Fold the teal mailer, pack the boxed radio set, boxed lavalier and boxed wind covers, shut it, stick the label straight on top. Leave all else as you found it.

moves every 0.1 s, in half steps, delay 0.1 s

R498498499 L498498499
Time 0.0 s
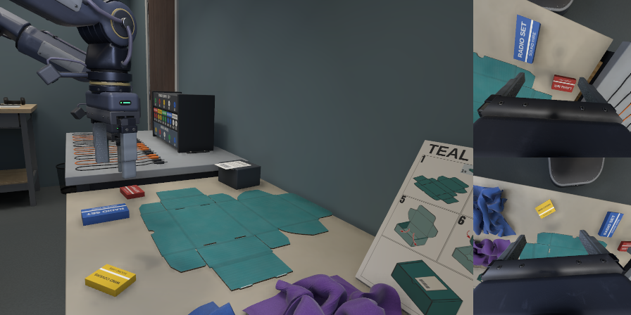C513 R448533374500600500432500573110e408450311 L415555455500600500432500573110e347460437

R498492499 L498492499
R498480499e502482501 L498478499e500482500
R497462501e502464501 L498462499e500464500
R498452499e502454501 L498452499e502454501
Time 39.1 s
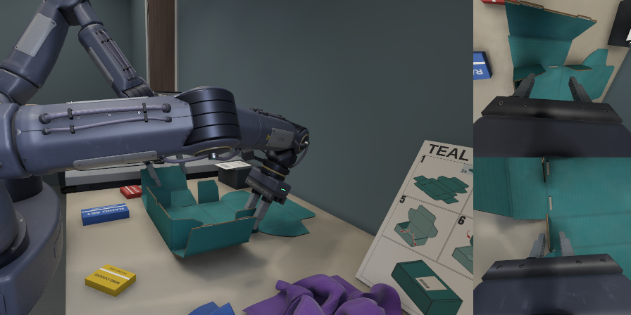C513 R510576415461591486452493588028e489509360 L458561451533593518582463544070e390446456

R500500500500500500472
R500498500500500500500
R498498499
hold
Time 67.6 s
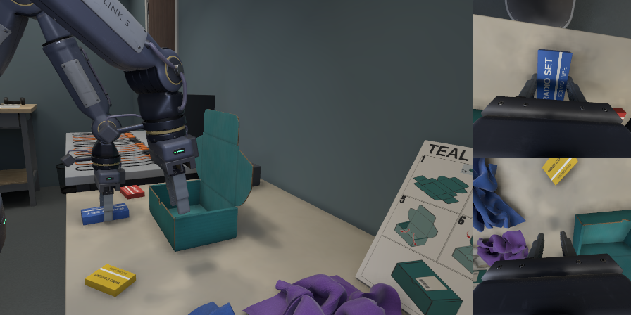C513 R477549372515599508453500588032e434451309 L418581431495600497449500586055e390452419

L506414500
L518422502501500498500
L546442508501502496500e485490484
L570462513503502497500e516508487
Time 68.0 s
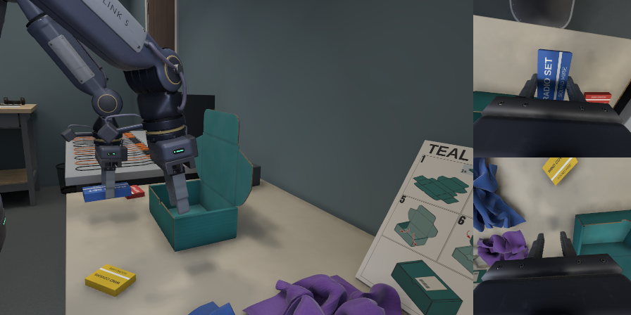C513 R477549372515598508453500588032e434451309 L421565432496600497449500586055e379445416

L592474517503502497500e539522493
L601480520504502495500e548530498
L604482519502502494500e551536500
L602484518503504492500
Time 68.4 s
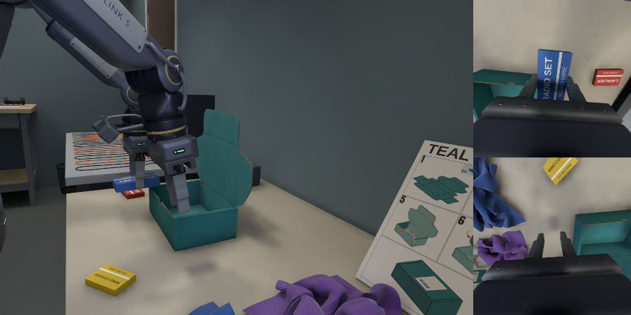C513 R477549372515598508453500588032e434451310 L440560435499600500450500587055e385448414

L604482519503504492500
L600486517505502493500
L586504516502502494500
L564522511501502496500
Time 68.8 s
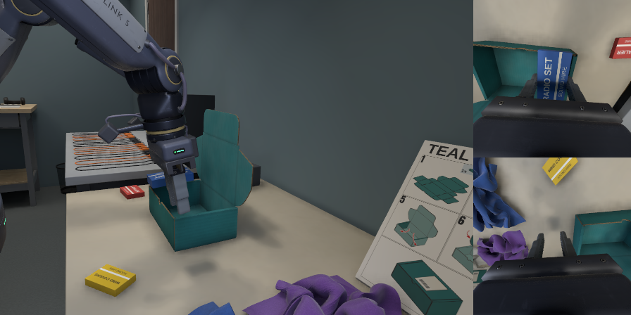C513 R477549372515598508453500588032e434451309 L462557439503600502452499588055e395456415

L533522508
hold
hold
L498496499501500498500
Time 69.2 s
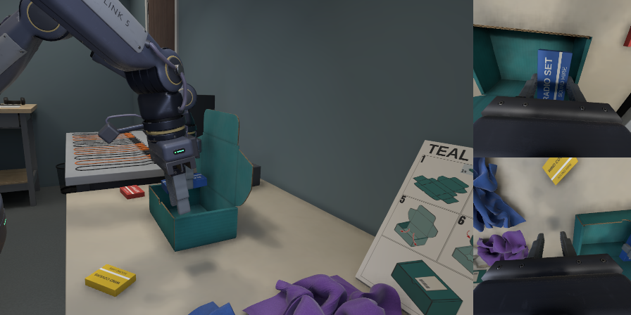C513 R477549372515598508453500588032e434451309 L468561440504600502453500588055e401463416

L498502499
L497522501
L497546501
L497560501
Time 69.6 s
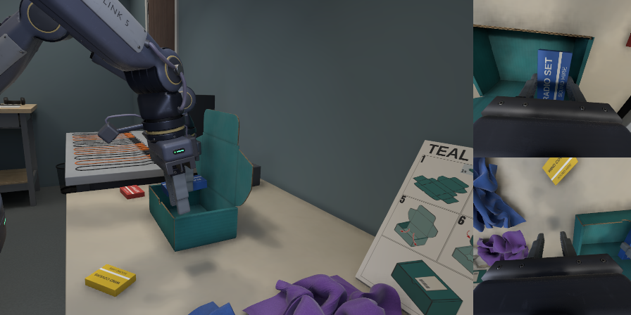C513 R477549372515598508453500588032e434451309 L468564440504600503453500588055e402464416

L497560501
L498554499
L496548499
L496536499
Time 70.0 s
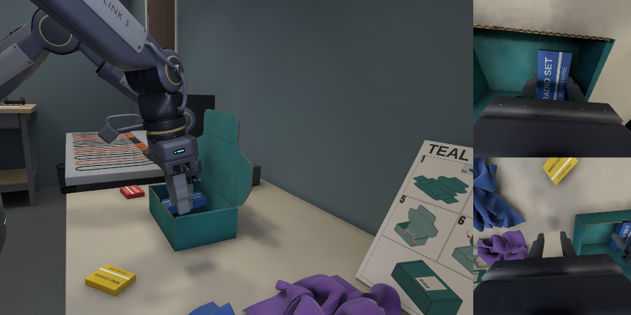C513 R477549372515598508453500588032e434451309 L468577440504600503453500588055e406470417

L497524501501500498512
L497512501
hold
L498498499
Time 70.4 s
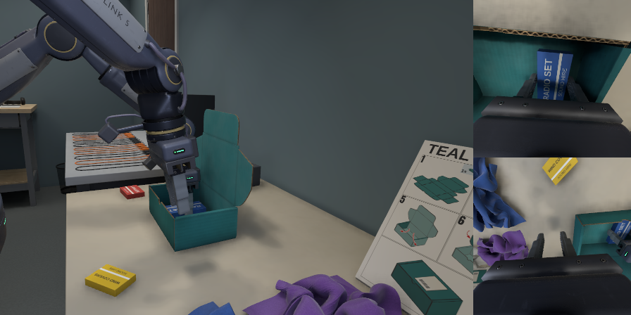C513 R477549372515598508453500588032e434451309 L468581440505600503453500588067e408472417

hold
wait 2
L497456501
L497414501e474460490
L497392501e466452488
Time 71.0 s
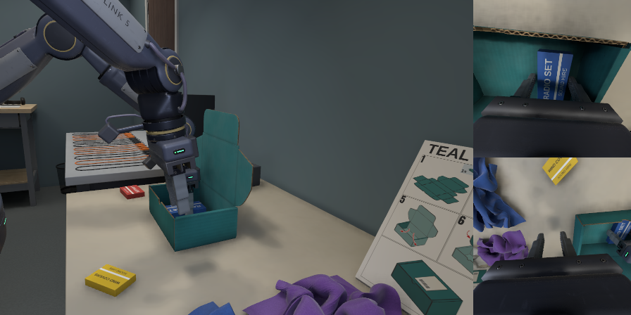C513 R477549372515599508453500588032e434451309 L468579440505600503453500588067e407471417

L493398502500500500535
L473424520500498500500
L448460538501496498500
L424488557501494498500
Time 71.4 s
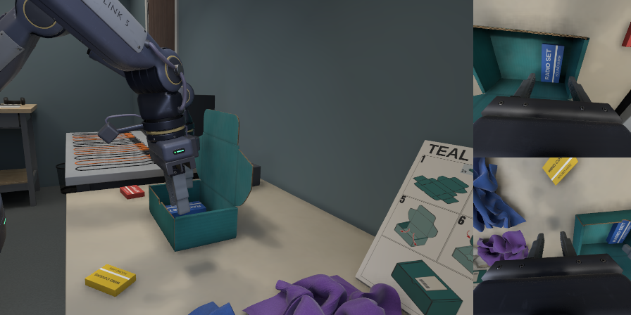C513 R477549372515598508453500588032e434451309 L466559441505600503452500588068e399461416

L413504564501494496500
L406512570503492497500
L406514570503492497500
L408514566503494497500
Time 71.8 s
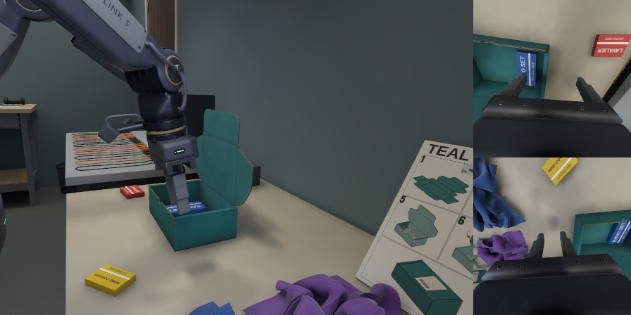C513 R477549372515599508453500588032e434451309 L450559454507600505448500585102e390453423

L407512568503494497500
L406512570503494497500
L411516568501494496500e464490540
L430538551501494496500
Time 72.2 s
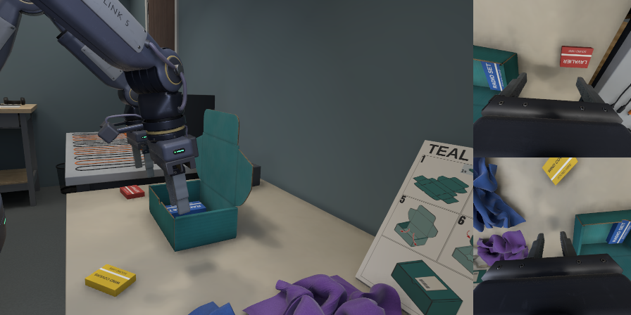C513 R477549372515599508453500588032e434451309 L431562469510599507444500583102e380448431

L454556532
L476546514
hold
hold
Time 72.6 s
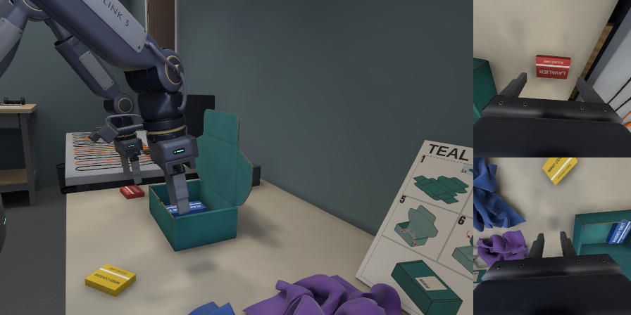C513 R477549372515599508453500588032e434451309 L420571477511599507442500581102e379450439

hold
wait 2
L500498500
hold
L500500500
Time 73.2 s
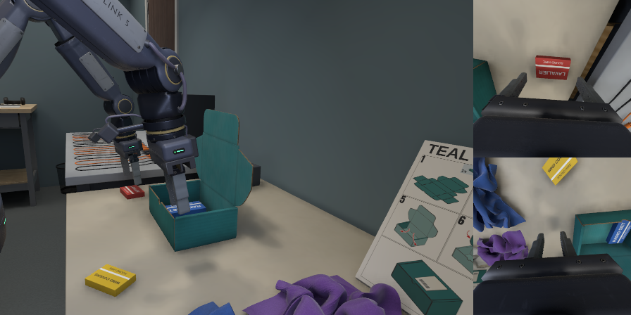C513 R477549372515598508453500588032e434451309 L420571477511599508442500582102e380450439

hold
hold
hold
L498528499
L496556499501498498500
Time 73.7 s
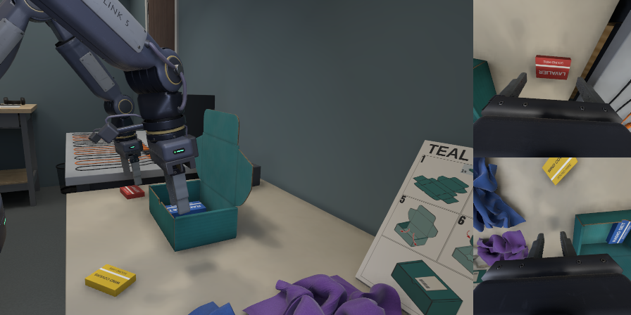C513 R477549372515598508453500588032e434451309 L420571477511599508442500582102e380450439

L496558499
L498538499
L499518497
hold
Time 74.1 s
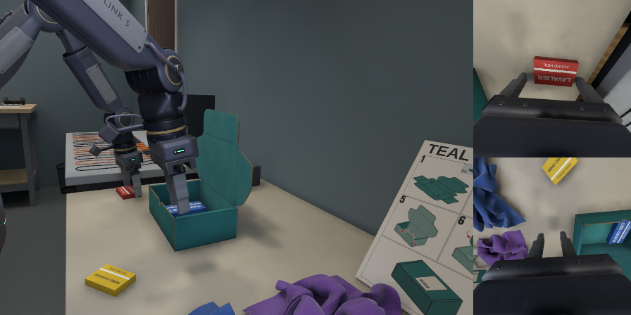C513 R477549372515599508453500588032e434451309 L420581477512599508441500581102e385456443

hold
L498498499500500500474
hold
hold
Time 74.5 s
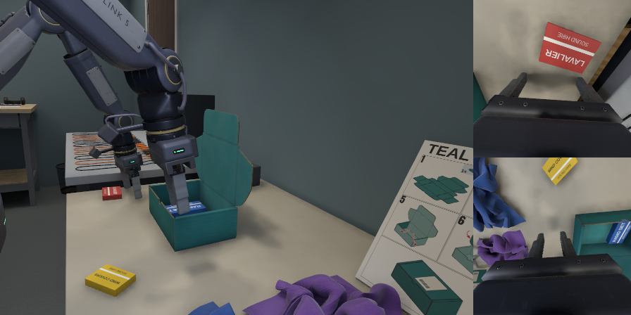C513 R477549372515598508453500588032e434451309 L420582477512599508441500581102e385456444

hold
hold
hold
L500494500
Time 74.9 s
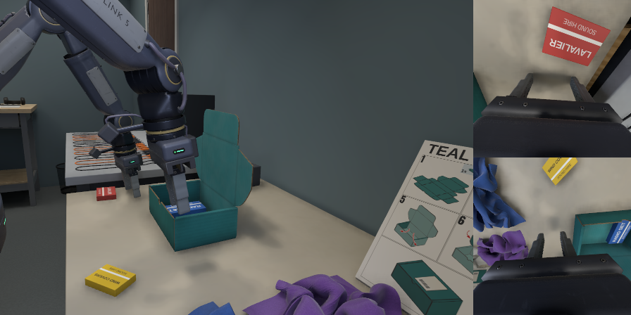C513 R477549372515598508453500588032e434451309 L420582477512599508441500581076e385456444

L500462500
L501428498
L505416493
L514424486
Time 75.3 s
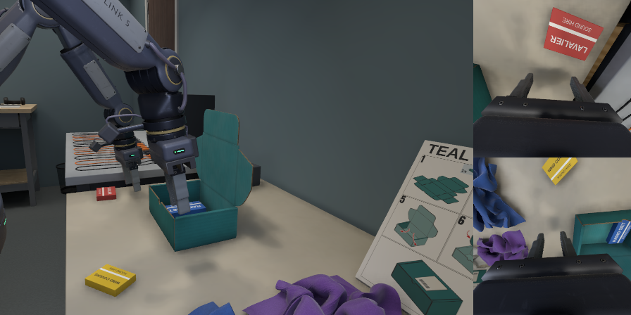C513 R477549372515599508453500588032e434451309 L421575477512599508441500581076e382452440

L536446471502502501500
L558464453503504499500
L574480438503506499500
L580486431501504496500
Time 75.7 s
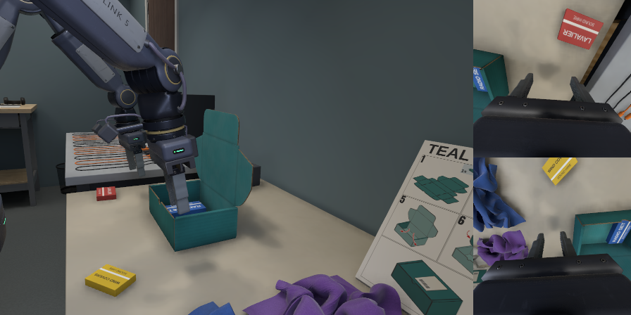C513 R477549372515599508453500588032e434451309 L428563471512599509442500582076e379447432

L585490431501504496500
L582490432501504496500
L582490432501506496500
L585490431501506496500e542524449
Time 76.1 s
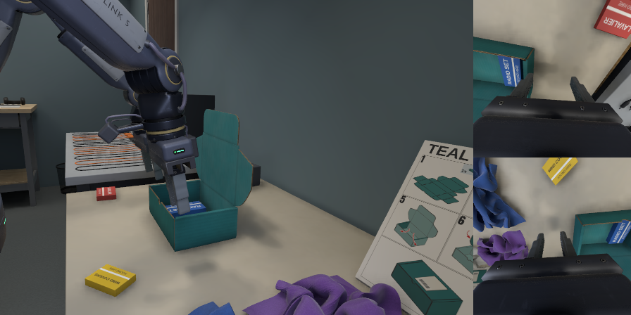C513 R477549372515598508453500588032e434451309 L445560457514599510445500583076e386450422

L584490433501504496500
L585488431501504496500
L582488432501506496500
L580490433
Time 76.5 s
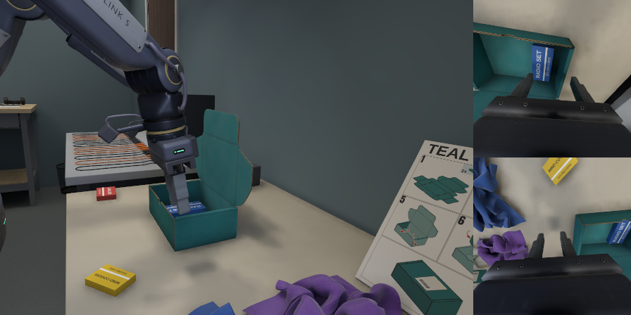C513 R477549372515598508453500588032e434451309 L463558442517598510448500585076e394455412

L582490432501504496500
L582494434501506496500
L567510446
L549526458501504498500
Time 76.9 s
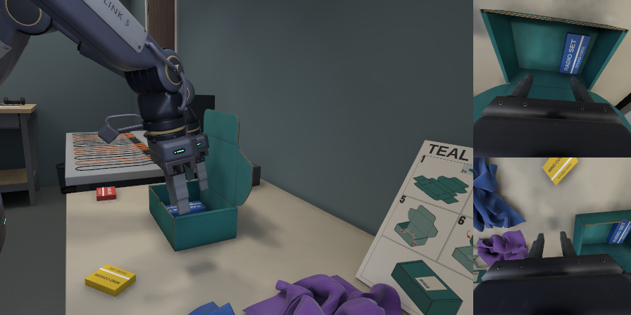C513 R477549372515598508453500588032e434451309 L480557428519598511451500587076e401463404

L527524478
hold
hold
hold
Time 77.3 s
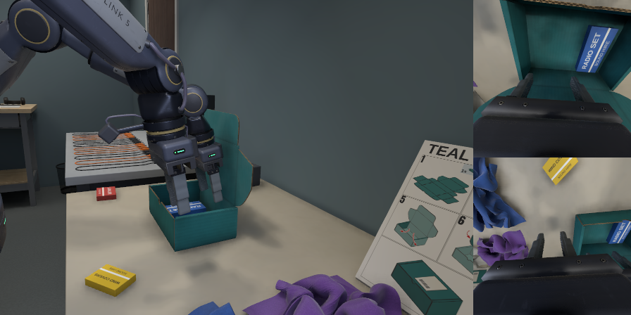C513 R477549372515598508453500588032e434451309 L487561422519598511453500588076e406470402

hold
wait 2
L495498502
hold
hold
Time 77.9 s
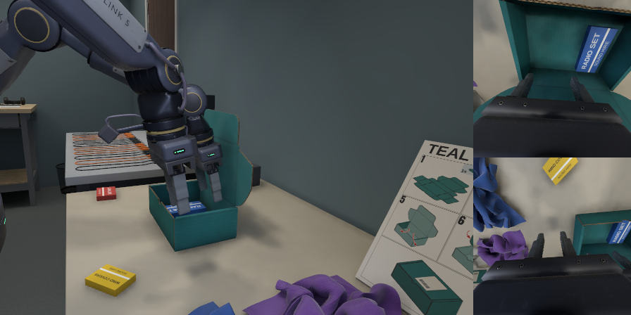C513 R477549372515598508453500588032e434451309 L487561422519598511453500588076e406469402

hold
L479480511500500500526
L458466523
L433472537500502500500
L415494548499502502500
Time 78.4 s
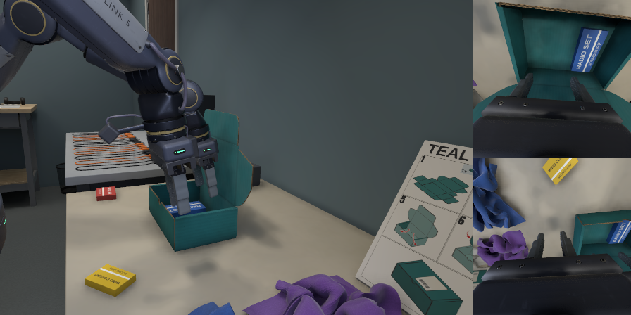C513 R477549372515599508453500588032e434451309 L483557425519597511453500588076e403465403

L406506553499502504500e458456527
L406508553499502504500e457460529
L404508552499502504500e457462535
L402506552499502502500e456464539
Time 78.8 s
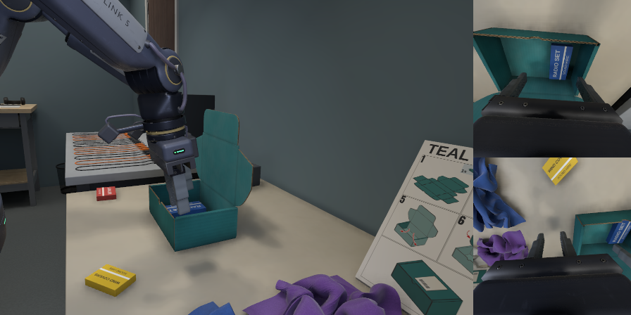C513 R477549372515599508453500588032e434451309 L465558435518598510454500589102e393455409

L405506550499504502500e456468539
L404506552499504504500e457472542
L404508554e456476544
L404508552499502504500
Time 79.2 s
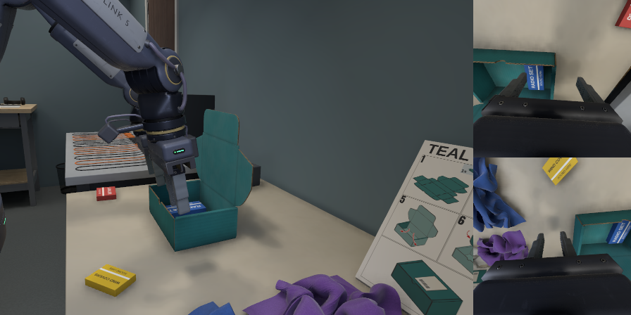C513 R477549372515599508453500588032e434451309 L446559446517598508456500590102e384448417

L404508552
L407506551499502504500
L407506551
L404506552499502504500
